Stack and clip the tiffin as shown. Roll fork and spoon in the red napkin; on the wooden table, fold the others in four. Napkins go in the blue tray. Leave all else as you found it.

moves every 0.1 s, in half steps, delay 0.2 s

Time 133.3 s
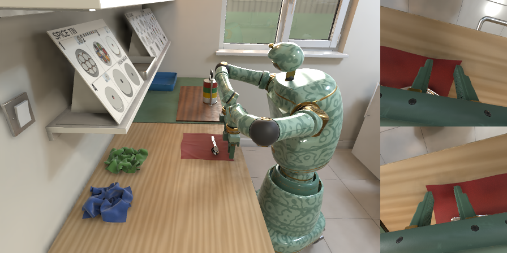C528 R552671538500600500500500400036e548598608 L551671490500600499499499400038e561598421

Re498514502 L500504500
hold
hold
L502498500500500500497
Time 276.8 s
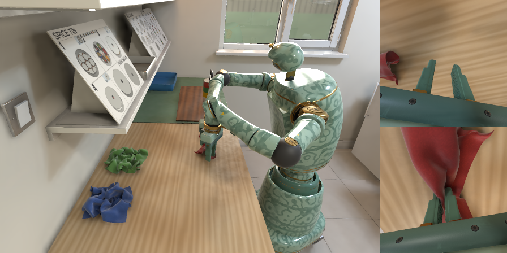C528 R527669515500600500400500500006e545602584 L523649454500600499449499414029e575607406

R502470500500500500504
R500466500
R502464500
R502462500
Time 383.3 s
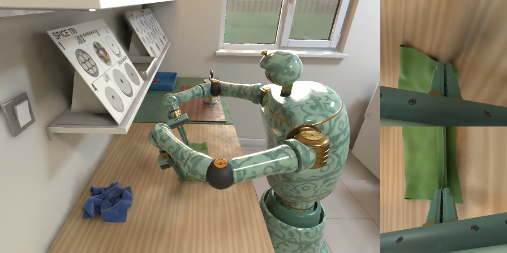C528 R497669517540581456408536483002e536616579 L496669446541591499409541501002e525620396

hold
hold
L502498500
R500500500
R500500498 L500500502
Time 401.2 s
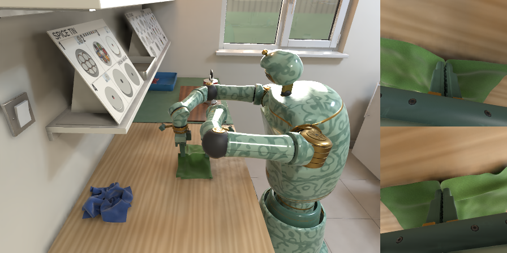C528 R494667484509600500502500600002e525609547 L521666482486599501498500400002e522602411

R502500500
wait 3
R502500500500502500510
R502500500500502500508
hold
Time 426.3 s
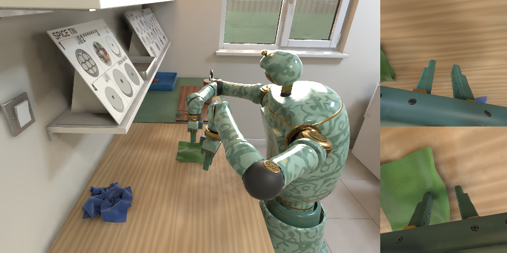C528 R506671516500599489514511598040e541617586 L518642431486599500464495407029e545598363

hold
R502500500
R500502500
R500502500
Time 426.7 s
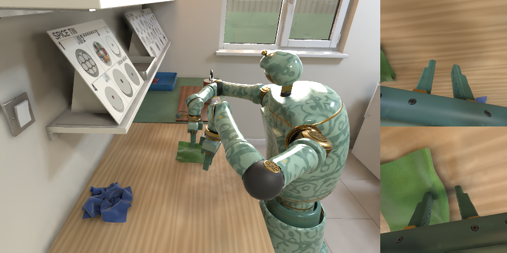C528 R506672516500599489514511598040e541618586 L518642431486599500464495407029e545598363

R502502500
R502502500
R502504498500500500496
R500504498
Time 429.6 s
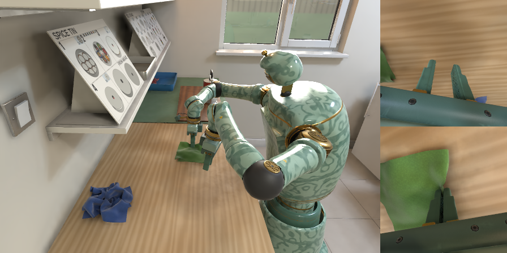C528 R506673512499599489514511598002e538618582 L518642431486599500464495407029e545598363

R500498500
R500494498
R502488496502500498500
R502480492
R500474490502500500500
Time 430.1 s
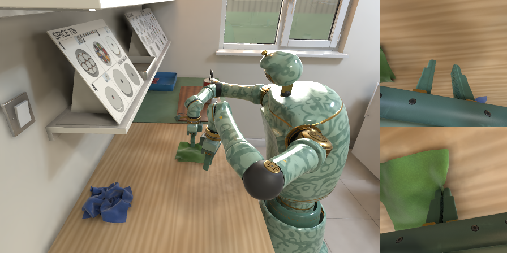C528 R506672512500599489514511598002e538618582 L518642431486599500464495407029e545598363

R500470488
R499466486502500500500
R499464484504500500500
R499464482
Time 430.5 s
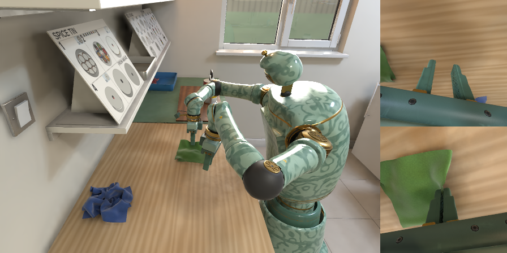C528 R506666509500600491514509599002e536614579 L518642431486599500464495407029e545598363

R499462480504498500500
R499460478504496500500
R499460476
R497460476504498500500
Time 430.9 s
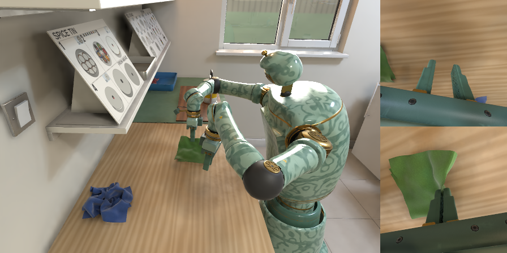C528 R505658505500600494513506599002e533608574 L518642432486599500464495407029e545598363

R497458478504496500500
R497456480504494500500
R497454480502490500500
R497450482502488500500
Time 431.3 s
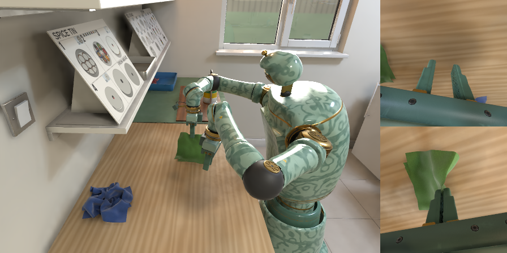C528 R504649500501600497510503599002e531602568 L518642431486599500464495407029e545598363

R496448486504486500500
R494448488504484502500
R494448490502482502500
R492452496502478502500
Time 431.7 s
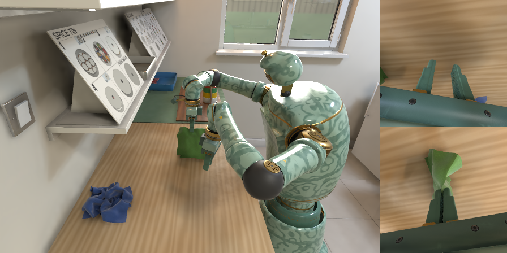C528 R503640497501600499501501600002e530593563 L518642431486599500464495407029e545598363

R490454500502474502500
R488460504502472504500
R488462508502472504500
R486462510502470504500
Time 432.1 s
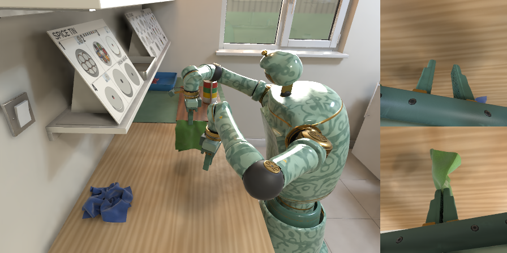C528 R500629497499600501482499598002e532586561 L518642431486599500464495407029e545598363

R486464512502468504500
R486464512502468504500
R486464510502468504500
R486464510502468506500
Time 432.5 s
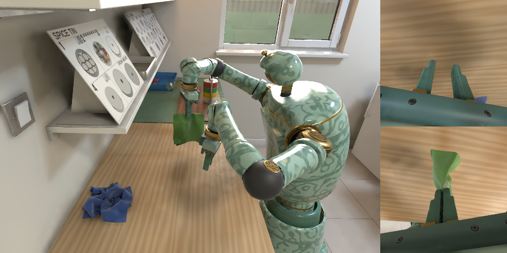C528 R497622499496600501460497592002e534580560 L518642431486599500464495407029e545598363

R486464510502468506500
R486464510500470504500
R486464510500470504500
R486464510502468504500
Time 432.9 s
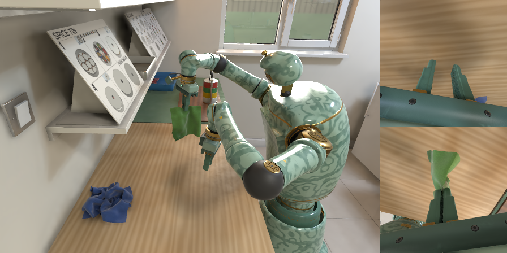C528 R494615501493600501442495581002e536575560 L518642431486599500464495407029e545598363

R486464510504468504500
R486466510504468504500
R486470510502468504500
R486470510502468504500
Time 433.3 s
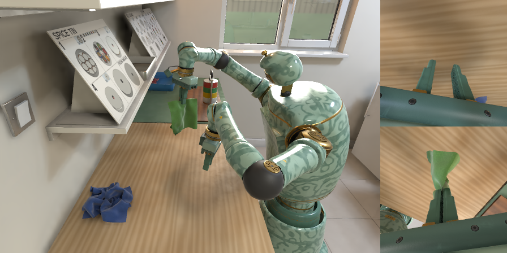C528 R490607503490600501423492564002e539570558 L518642431486599500464495407029e545598363

R486470510504468504500
R486470510506470504500
R484470511504470504500
R486472510504468504500
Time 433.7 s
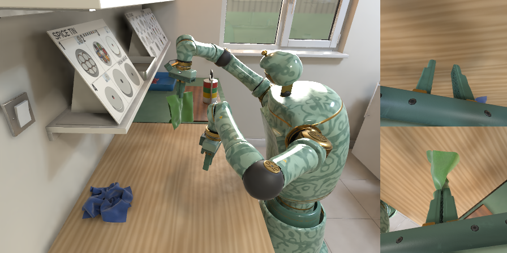C528 R487601506488599501411489544002e541566557 L518642431486599500464495407029e545598363

R486472510504468504500
R486472510504468504500
R486472508504470504500
R488474508504472504500
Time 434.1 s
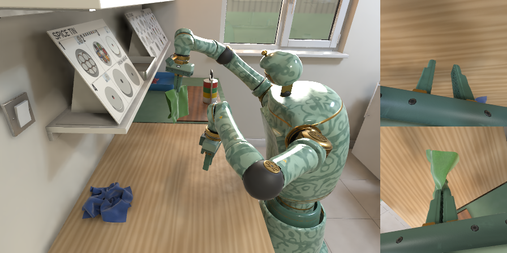C528 R484596508486599501404486525002e542564554 L518642431486599500464495407029e545598363

R490478508504476504500
R492482506504482502500
R496488502502490502500
hold
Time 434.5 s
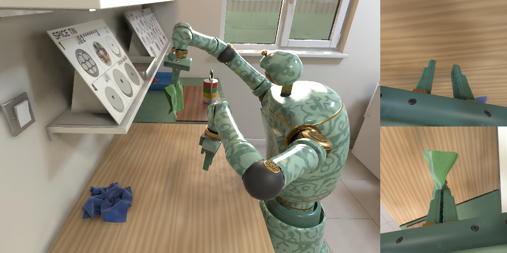C528 R481591509484599501402484506002e543562552 L518642431486599500464495407029e545598363

R500498502500498500500
hold
R502498500
hold
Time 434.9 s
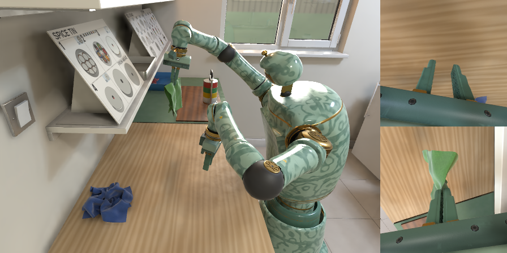C528 R481590510483599501401483502002e543561551 L518642432486599500464495407029e545598363

hold
E499499
E485496
E458491
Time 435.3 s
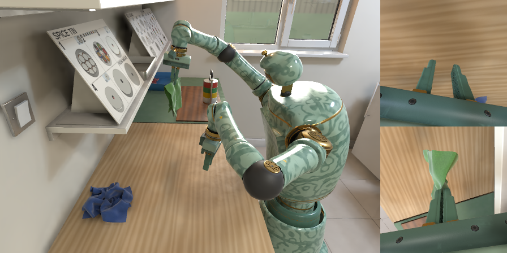C528 R481590510483599501401483502002e543561551 L518642431486599500464495407029e545598363

E426484
E402479
E397477
E414481
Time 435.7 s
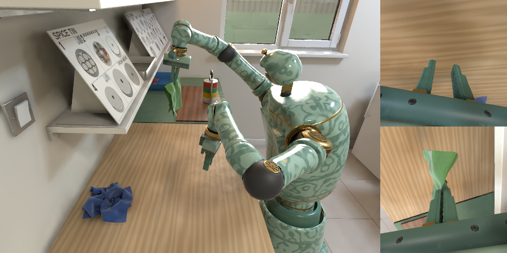C528 R481590510483599501401483502002e543561551 L518642431486599500464495407029e545598363

E446488
hold
hold
hold
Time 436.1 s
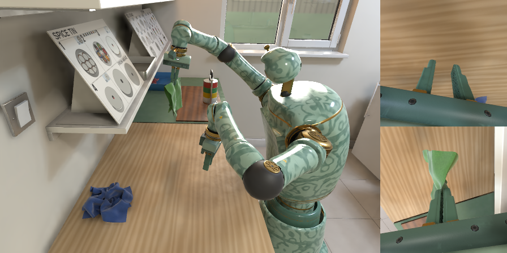C528 R481590510483599501401483502002e543561551 L518642431486599500464495407029e545598363

hold
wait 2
B500499500
B497493500
B494483500
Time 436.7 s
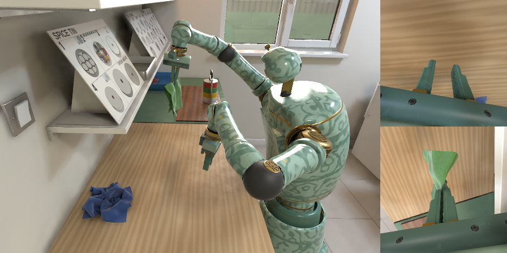C528 R481590510483599501401483502002e543561552 L518642432486599500464495407029e545598363

B490471500
B486461500
R502500503 B483454501
B482451501
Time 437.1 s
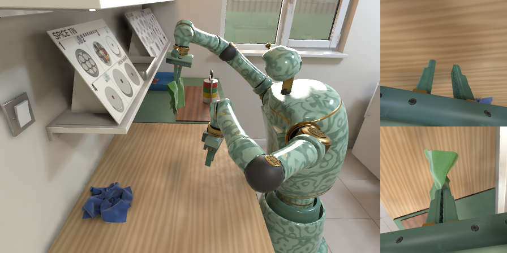C528 R485590521484599501401484502002e548561563 L522643443486599500464495407029e549598374

B482450500
B482451500
B484456500
B487465500
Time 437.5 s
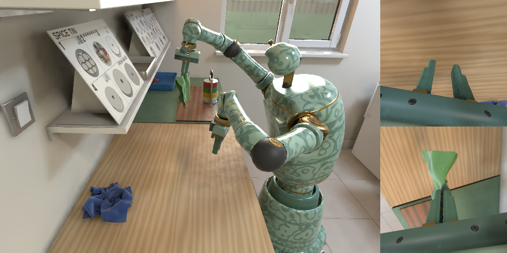C528 R493590541483599501401483502002e555561583 L530642463486599500465495407029e557598394

B491476500
B496487500
B499492500
B500489500
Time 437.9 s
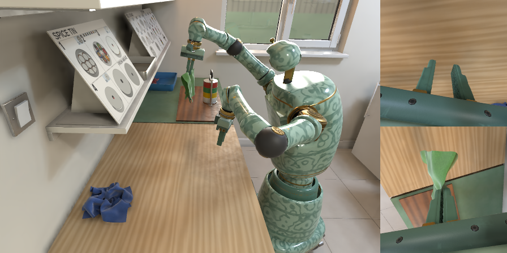C528 R497590552483599501401483502002e560561594 L534642474486599500465495407029e561598405

B500481500
B500471500
B499462500
B499454501
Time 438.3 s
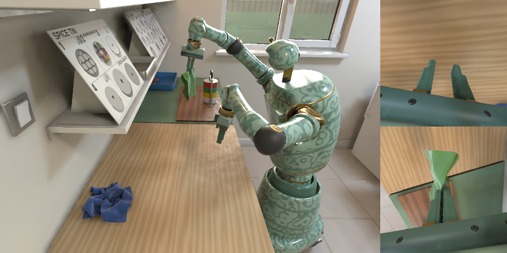C528 R498590560483599501401483502002e560561602 L535642482486599500465495407029e562598413

B500447501
B500440500
B499435500
B499433500
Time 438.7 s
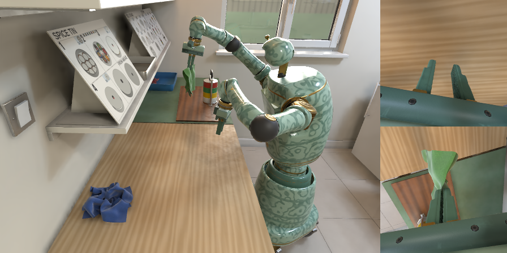C528 R498590581483599501401483502002e561561624 L535642503486599500465495407029e563598435

B499431500
B499431500
B499432500
B499435500
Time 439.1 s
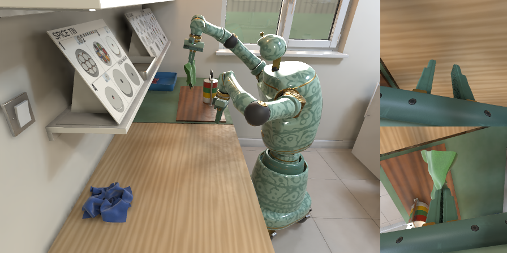C528 R499590614483599501401483502002e562561653 L536642536486599500465495407029e564598464

B499439500
B499445500
B500452500
B500459500
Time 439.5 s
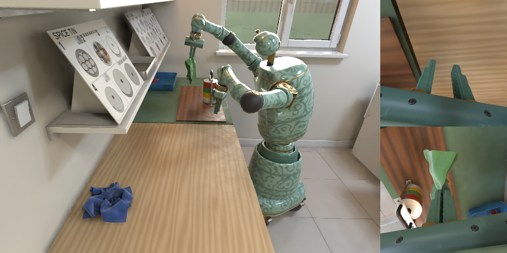C528 R500590637483599500401483502002e563561678 L537642559486599500465495407029e565598490

B500469500
B499478500
B500488500
B500493501
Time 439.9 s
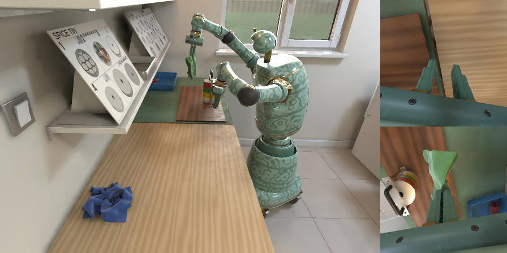C528 R501590651484599500401484502002e563561692 L538642573486599500465495407029e565598504

B501485505
B502471510
B504457513
B504448516
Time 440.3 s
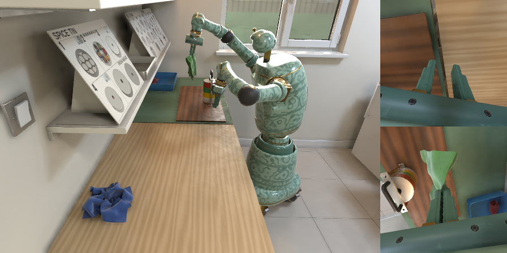C528 R500590654483599501401483500002e562561698 L538642577486599500466496406029e567598509

B505445518
B505445518
B504450516
B503460512
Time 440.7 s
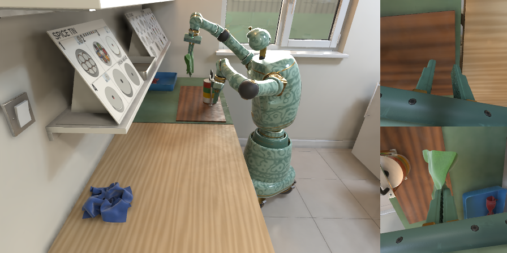C528 R497590670483599500401483496002e556561716 L539642595486599499471495405029e570598528

B502475508
B501489504
B503494504
B506492508
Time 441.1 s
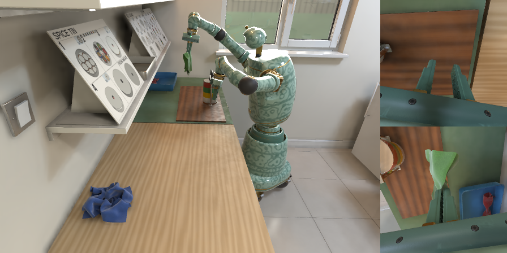C528 R495590678484599499402484493002e553561725 L539642603486599499473495404029e572598537

B510487513
B514482517
B517480521
B518478524
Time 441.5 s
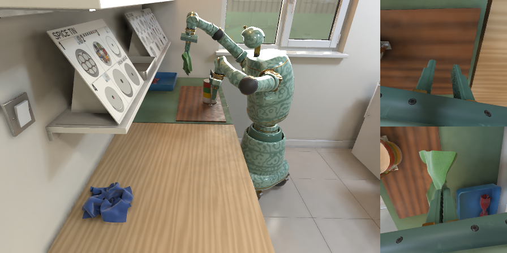C528 R490590677483599499402483490002e546561727 L536642604486599498477495403029e572598540

B518477524
B517478522
B515481519
B512484516
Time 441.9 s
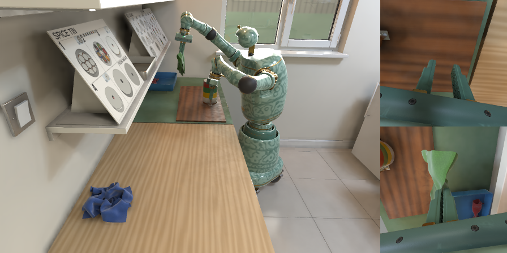C528 R480590675484599497403483482002e534561728 L531642606486599497484495401029e572598543

B509488512
B505494506
hold
hold
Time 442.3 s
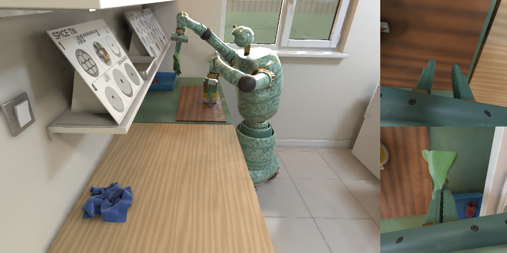C528 R476590674484599497403484480002e527561729 L529642606486599497487495401029e572598545

hold
hold
hold
hold
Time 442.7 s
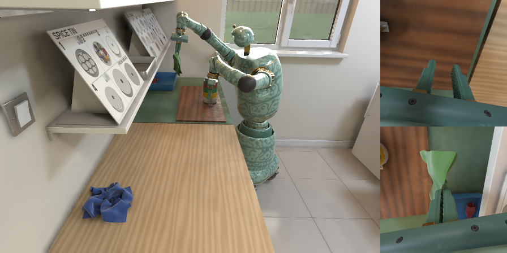C528 R476590674484599497403483480002e527561729 L530642606486599497487495401029e572598545

hold
hold
hold
hold
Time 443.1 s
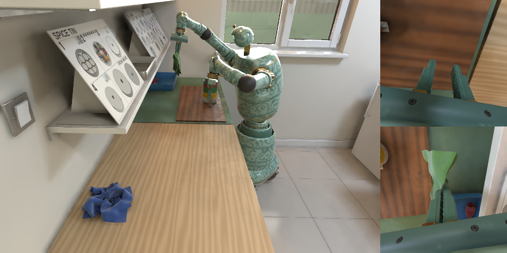C528 R476590674484599497403483480002e527561729 L530642606486599497487495401029e572598545

hold
hold
hold
hold
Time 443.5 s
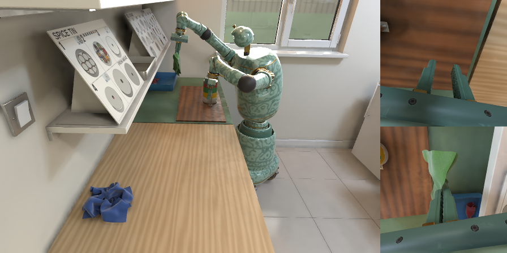C528 R476590674484599497403483480002e527561729 L530642606486599497487495401029e572598545

hold
hold
hold
hold
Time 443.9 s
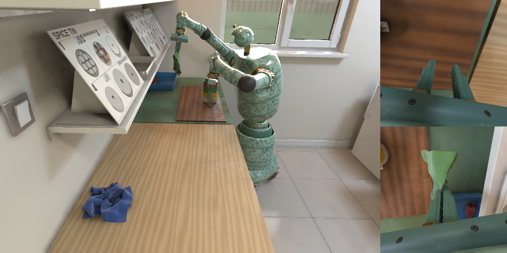C528 R476590674484599497403483480002e527561729 L530642606486599497487495401029e572598545

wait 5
R502500510501502502500
R499502522
R498506539500506504500
R494510553499510509500
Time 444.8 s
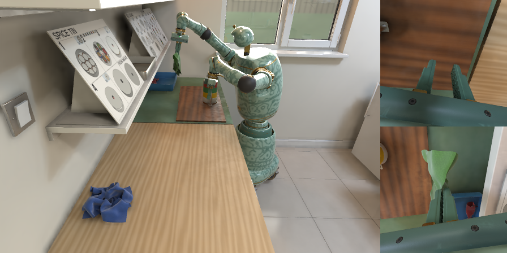C528 R476591676483598497403483480002e527561731 L530642606486599497487495401029e572598545

R492512569500512511500
R493512577502512510500
R493514584502512510500
R493516584500512511500
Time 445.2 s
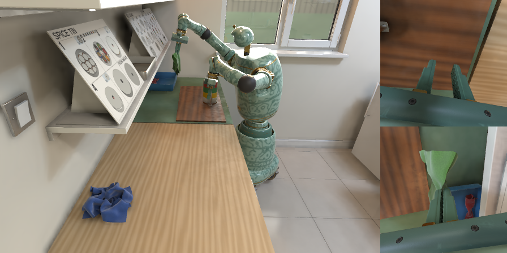C528 R474593689476597499404476488002e528563745 L530642606486599497487495401029e572598545

R492518582500510511500
R491518580500508511500
R491520580500508511500
R491522580500506511500
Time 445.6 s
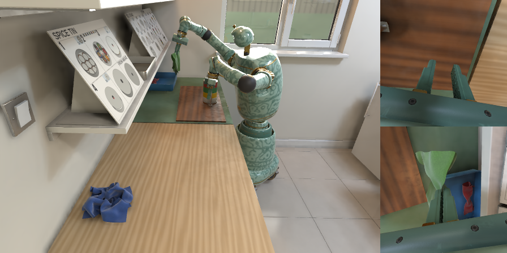C528 R471598708467594500406467496002e531568761 L530642606486599497487495401029e572598545

R491524580499504509500
R491524578499504509500
R491524578500504511500
R491524578500504511500
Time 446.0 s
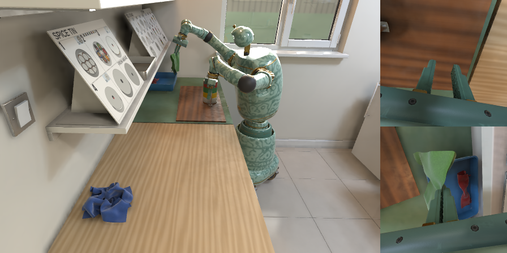C528 R469603725460592501408460499002e536574775 L530642606486599497487495401029e572598545

R491522578500504511500
R491524578502504510500
R490522576501502508500
R490522572499502509500
